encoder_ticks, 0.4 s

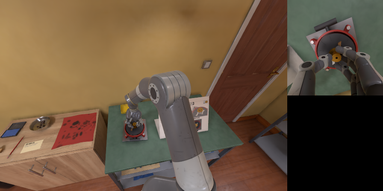R joints -29 37 7 102 -19 47 -52, 519 309 95, 1 0 -100, 19 98 0, 24, tips 0 -20 175, 30 9 175, 0 27 179, -30 11 175. Torso joints 793. Base. Camera 24 169 850, 74 10 -66, 14 -99 0
1720,2472,2123,3211,1835,2585,1455,24,0,-20,175,30,9,175,0,27,179,-30,11,175,793,0,0,2048

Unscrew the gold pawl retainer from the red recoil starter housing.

1824,2492,2259,3200,1704,2611,976,9,0,-8,170,30,9,175,0,12,175,-30,9,175,793,0,0,2048
